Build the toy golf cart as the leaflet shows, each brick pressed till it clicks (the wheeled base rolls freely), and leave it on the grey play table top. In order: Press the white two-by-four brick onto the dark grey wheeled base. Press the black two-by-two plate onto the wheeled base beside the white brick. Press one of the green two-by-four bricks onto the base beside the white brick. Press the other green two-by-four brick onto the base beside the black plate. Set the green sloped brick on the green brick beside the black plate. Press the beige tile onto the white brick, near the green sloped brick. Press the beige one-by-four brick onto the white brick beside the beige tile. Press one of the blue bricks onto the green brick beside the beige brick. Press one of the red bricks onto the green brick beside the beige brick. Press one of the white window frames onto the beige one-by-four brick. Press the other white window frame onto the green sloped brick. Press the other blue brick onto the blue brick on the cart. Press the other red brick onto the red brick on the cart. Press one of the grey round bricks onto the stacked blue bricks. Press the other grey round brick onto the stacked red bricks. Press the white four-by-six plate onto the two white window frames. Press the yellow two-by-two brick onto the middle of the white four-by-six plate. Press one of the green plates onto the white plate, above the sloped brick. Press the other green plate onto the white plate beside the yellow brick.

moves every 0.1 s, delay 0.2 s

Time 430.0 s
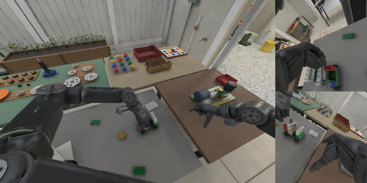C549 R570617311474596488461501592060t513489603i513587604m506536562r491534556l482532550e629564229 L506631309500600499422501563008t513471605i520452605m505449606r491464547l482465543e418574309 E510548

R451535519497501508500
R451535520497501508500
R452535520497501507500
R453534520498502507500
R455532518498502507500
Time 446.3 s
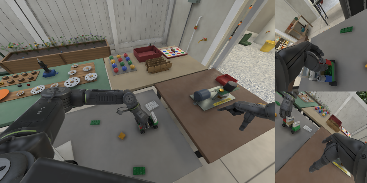C549 R606590297493600497458500591060t513490603i513587605m505536562r492534555l482533550e627535206 L505639310500600500423500563028t513481605i519440605m505440606r492466555l482467550e420577308 E510548

R531477485502499494500
R524482488501499495500
R514489492
hold
hold
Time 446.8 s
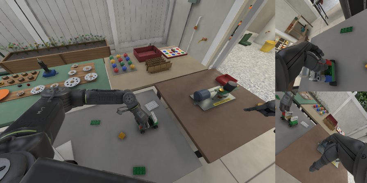C549 R618582292500600500457500590060t513490603i513587605m505536562r492534555l482533550e623531198 L505639310500600500423500563028t513481605i519440605m505440606r492466555l482467550e420577308 E510548

hold
hold
hold
R498500499
R497500499
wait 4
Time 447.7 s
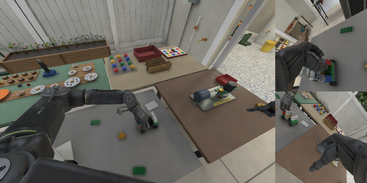C549 R618582292500600500457500590060t513490603i513587605m505536562r492534555l482533550e623531198 L505639310500600500423500563028t513481605i519440605m505440606r492466555l482467550e420577308 E510548

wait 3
L499492499
L499484499
L499479499
L499480500
L499486499
hold
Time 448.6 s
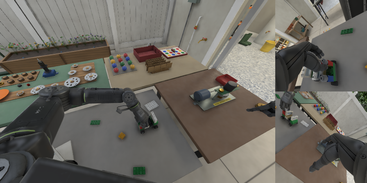C549 R618582292500600500457500590060t513490603i513587605m505536562r492534555l482533550e623531198 L505634310500600500423500563028t513481605i519440605m505440606r492466555l482467550e419575309 E510548

hold
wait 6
Lt500502500i500498501m500501499
Lt500509501i499489502m499511492
Lt500519501i497479501m499519479
Lt500525499i495477498m500520467
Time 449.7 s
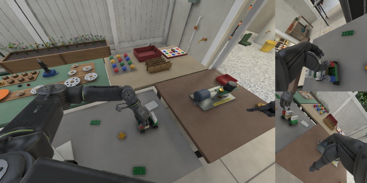C549 R618582292500600500457500590060t513490603i513587605m505536562r492534555l482533550e623531198 L505632310500600500423500563030t513482605i519439606m505442605r492466555l482467550e419574309 E510548

Lt500520497i495483496m500511468
Li498491497
Li498496499m501502493
Lm501500497
Lt500501500
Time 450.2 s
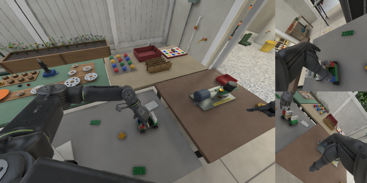C549 R618582292500600500457500590060t513490603i513587605m505536562r492534555l482533550e623531198 L505632310500600500423500563060t513509603i514411604m505464564r492466555l482467550e419574309 E510548

hold
hold
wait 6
L503498511500493500500t500493502i500502501e503496503
L508496523500486500500t500489499i500507502
L511495533500481500500t500486493i500511496
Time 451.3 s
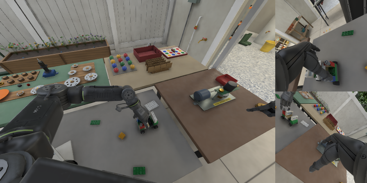C549 R618582292500600500457500590060t513490603i513587605m505536562r492534555l482533550e623531198 L505631311500600500422500562060t513509603i513411604m506463563r492466555l482467550e419574309 E510548

L512496535500479500500t500488488i500512492
L512497535501478500500t500491488i500511486
L512499535501478499500t501489493i500510490
L511501534501478499500t501489497i501510495
L511503534501478500500t501491499i501510499e512498505
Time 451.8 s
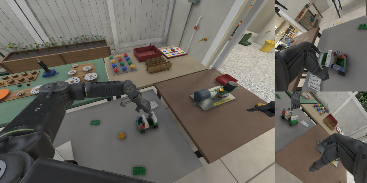C549 R618582292500600500457500590060t513490603i513587605m505536562r492534555l482533550e623531198 L511630327500600500405500532027t513487591i513433592m506463563r492466555l482467550e422572311 E510548

L511506533501478500500t500497500i500505500e513498505
L511508532501478500500i500505500
L511512531500478499500i501504500
L511513531501478499500t500499500
L510516530501478500500t501496499i500502500
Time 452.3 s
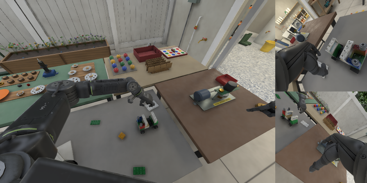C549 R618582291500600500457500590060t513490603i513587605m505536562r492534555l482533550e623531198 L516634342500600499400500500017t513482591i514442592m506463563r492466555l482467550e427573313 E510548

L510518530501478500500t500499499i500502499
L510521529501478500500t500497499i500504499m500500498r500500499l500500499
L509522529501478500500t500499500i500501500m499500500r500501500l501500500
L509523528501478500500t500498500i500501500m499500500
L509523528501479500500i500498500m500500501r500500501e528509501
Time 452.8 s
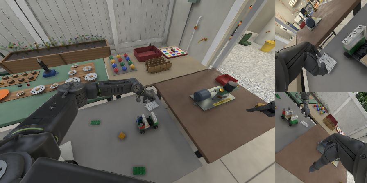C549 R618582291500600500457500590060t513490603i513587605m505536562r492534555l482533550e623531198 L521642355500600499405500468012t514478590i515446591m505463562r492466555l482467550e436576314 E510548

L509521525501481500500i500498500e527508500
L507517520501485500500e524507499
L504511512501490500500
hold
hold
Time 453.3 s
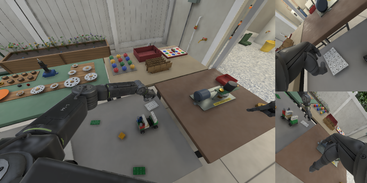C549 R618582291500600500457500590060t513490603i513587605m505536562r492534555l482533550e623531198 L524650364500600499415499447012t514477590i515444591m505463562r492466556l483467550e446580314 E510548

hold
hold
hold
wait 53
L503510495
L507521490500501499500
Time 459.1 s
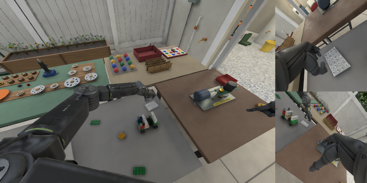C549 R618582291500600500457500590060t513490603i513587605m505536562r492534555l482533550e623531198 L524650365500600500416500446012t514477590i515444591m505463562r492466556l483467550e446580314 E510548

L509528488500502499500
L507526489
L505521492
L502516495501501500500
L500513498
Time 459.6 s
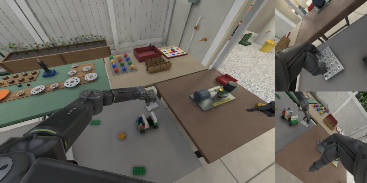C549 R618582291500600500457500590060t513490603i513587605m505536562r492534555l482533550e623531198 L527660361500600500415500447012t514477590i515444591m505463562r492466556l483467550e451586311 E510548

L500511498
L499507499500500500500
L499503499
Lt500500501
Lt500498501i500502501
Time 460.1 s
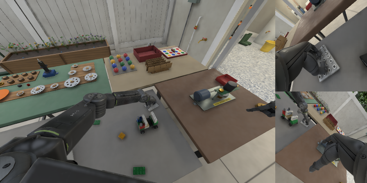C549 R618582292500600500457500590060t513490603i513587605m505536562r492534555l482533550e623531198 L528664361500600500415500448011t514477590i515444591m505463562r492466556l483467550e453588310 E510548

Lt500496501i500504501
R499499500 Li500505500
Li500501500
Lt500500499i501502499
Lt500499499i501503499m500500498r500500498l500500498
L499501499m500500497
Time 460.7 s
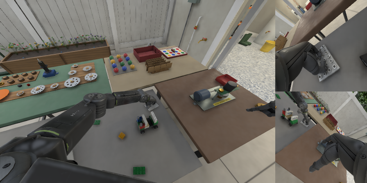C549 R618582292500600500457500590060t513490603i513587605m505536562r492534555l482533550e623531198 L528664361500600500415500448008t515475590i515446592m505463562r492466555l483467550e453588310 E510548

L499499499i500503499r500500497l500500498
L499498499m500500497l500500498
hold
L499498499i501503499r500499498l500499499
Lt500498499
hold
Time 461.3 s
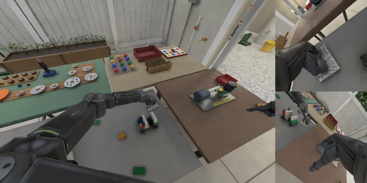C549 R618582292500600500457500590060t513490603i513587605m505536562r492534555l482533550e623531198 L528664361500600500415500448008t515475590i515447591m505463558r492466552l482467547e453588310 E510548

hold
hold
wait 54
L499486498
L499473497500501500500e488485509
L497462494500502500500e480479511
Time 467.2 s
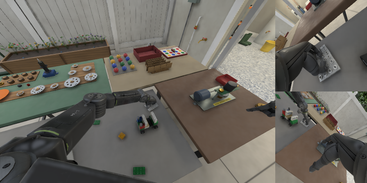C549 R618582292500600500457500590060t513490603i513587605m505536562r492534555l482533550e623531198 L528662360500600500415500448007t515475590i515448591m505463558r492465551l482466546e452588310 E510548

L496458488500504500500e477477511
L495456483500504500500
L494455478500505500500
L493454475499505500500
L493454471499505500500
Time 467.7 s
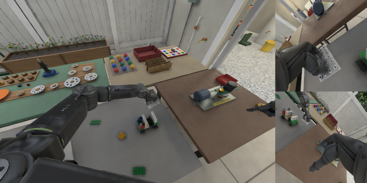C549 R618582292500600500457500590060t513490603i513587605m505536562r492534555l482533550e623531198 L527646356500600501412501452007t515475590i515448591m505463558r492465551l482466546e442578314 E510548

L492456467499506500500
L491461462500506500500
L490472457500507500500e478486499
L489485453499507500500e479494496
L489499453499506500500e482502494
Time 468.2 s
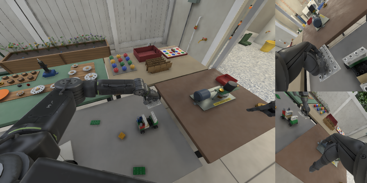C549 R618582292500600500457500590060t513490603i513587605m505536562r492534555l482533550e623531198 L524627339500600501408501460007t515475590i515448591m505463558r492465551l482466546e431570315 E510548

L489511455499505500500e486509493
L491516463499504500500
L494515472499503500500
L496509483
hold
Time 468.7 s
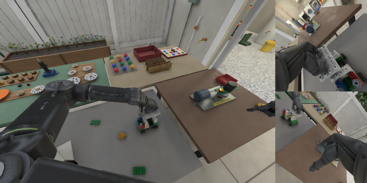C549 R618582292500600500457500590060t513490603i513587605m505536562r492534555l482533550e623531198 L520631323500600501406501466007t515475590i515448591m505463558r492465551l482466546e425573312 E510548

L498501497500501500500
hold
hold
hold
hold
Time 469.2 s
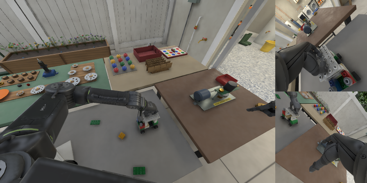C549 R618582292500600500457500590060t513490603i513587605m505536562r492534555l482533550e623531198 L520632322500600500405500467007t515475590i515448591m505463558r492465551l482466546e424574312 E510548

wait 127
L500504499500499500500
L500507499
L500508499
L499506500
L499504500
L498503499
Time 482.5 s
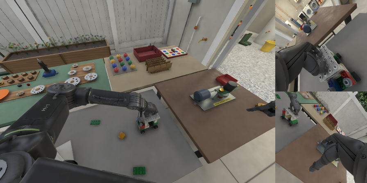C549 R618582292500600500457500590060t513490603i513587605m505536562r492534555l482533550e623531198 L520635322500600500406500467007t515475590i515448591m505463558r492465551l482466546e425575311 E510548

L499502498
hold
hold
hold
L499501499
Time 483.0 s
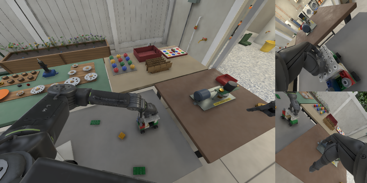C549 R618582292500600500457500590060t513490603i513587605m505536562r492534555l482533550e623531198 L520636322500600500406500467007t514475590i515448591m505463558r492465551l482466546e425576311 E510548

L499501500
L499503500
L499505500
L498507499
L498509499
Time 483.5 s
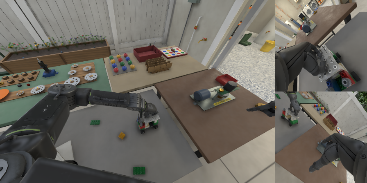C549 R618582292500600500457500590060t513490603i513587605m505536562r492534555l482533550e623531199 L521636323500600501406500467007t515475589i515448591m505463558r492465551l482466546e425576311 E510548

L498511499
L498513499
L498515499
L498517499
hold
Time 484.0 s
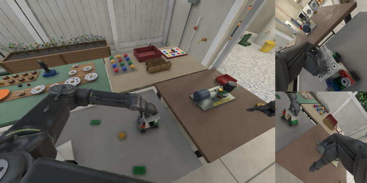C549 R618582292500600500457500590060t513490603i513587605m505536562r492534555l482533550e624531200 L521636323500600501406500466007t514474588i515446590m505463558r492465551l482466546e426577312 E510548

hold
hold
hold
hold
hold
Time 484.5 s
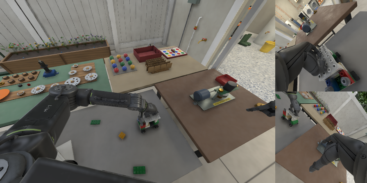C549 R618582292500600500457500590060t513490603i513587605m505536562r492534555l482533550e624531200 L521636323500600501406500466007t514473588i515446590m505463558r492465551l482466546e426577312 E510548

L497517499
hold
hold
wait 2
L498518499
L498519499
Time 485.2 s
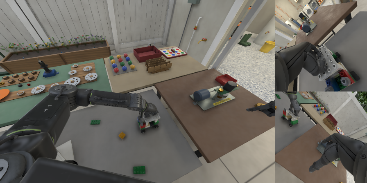C549 R618582292500600500457500590060t513490603i513587605m505536562r492534555l482533550e624531200 L521636323500600501406500466007t514473588i515446590m505463558r492465551l482466546e426577312 E510548

L497521499
L497522499
R499500502500500500500
hold
hold
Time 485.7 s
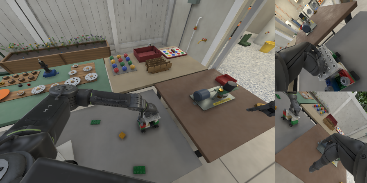C548 R618582292500600500457500590060t513490603i513587605m505536562r492534555l482533550e624531200 L521636324500600501406500466006t514473587i515445590m505463558r492465551l482466546e426577313 E510548

hold
hold
hold
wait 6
L497510499
L497500499
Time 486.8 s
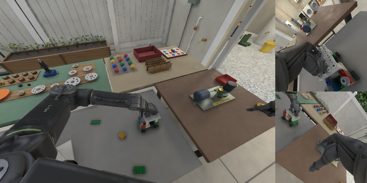C548 R618582292500600500457500590060t513490603i513587605m505536562r492534555l482533550e624531200 L521636324500600501406500466006t514473587i515445590m505463558r492465551l482466546e426577313 E510548

L498495499
L499494499
L498494499
L498496498
hold
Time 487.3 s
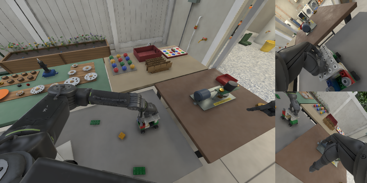C549 R618582292500600500457500590060t513490603i513587605m505536562r492534555l482533550e623531198 L520635322500600500406500466007t514475590i515448591m505463558r492465551l482466546e425576311 E510548

hold
hold
hold
hold
hold
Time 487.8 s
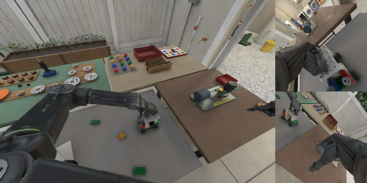C549 R618582292500600500457500590060t513490603i513587605m505536562r492534555l482533550e623531198 L520634322500600500406500467007t514475590i515448591m505463558r492465551l482466546e424576311 E510548

hold
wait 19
L500501500
L500502501
L500503500
L500503500
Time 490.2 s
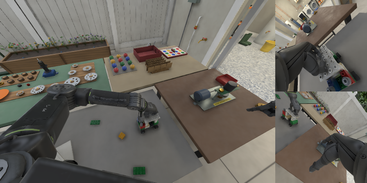C549 R618582292500600500457500590060t513490603i513587605m505536562r492534555l482533550e623531198 L521635323500600500406500467007t514475590i515448591m505463558r492465551l482466546e425576311 E510548

L499502500
hold
hold
hold
L499500499
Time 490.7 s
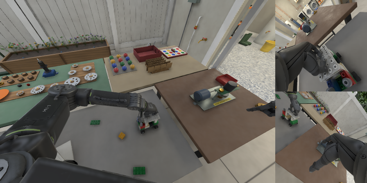C549 R618582292500600500457500590060t513490603i513587605m505536562r492534555l482533550e623531198 L521636323500600500406500467007t515475590i515448591m505463558r492465551l482466546e425576311 E510548

L500500498
hold
hold
L499500499
hold
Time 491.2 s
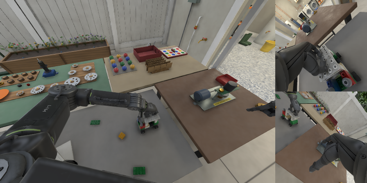C549 R618582292500600500457500590060t513490603i513587605m505536562r492534555l482533550e623531198 L521636322500600500406500466007t515475590i515448591m505463558r492465551l482466546e425577311 E510548

L498502500
L499505500
L499507499
L499508499500499500500
L498510499e501503499
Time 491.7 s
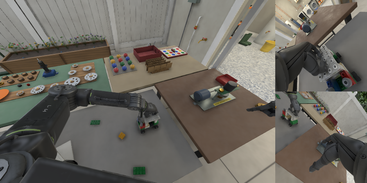C549 R618582292500600500457500590060t513490603i513587605m505536562r492534555l482533550e623531199 L521636323500600501406500466007t515475589i515447591m505463558r492465551l482466546e425577311 E510548

L498512499e501503499
L498514499
L498514499
L498516499
L498518499
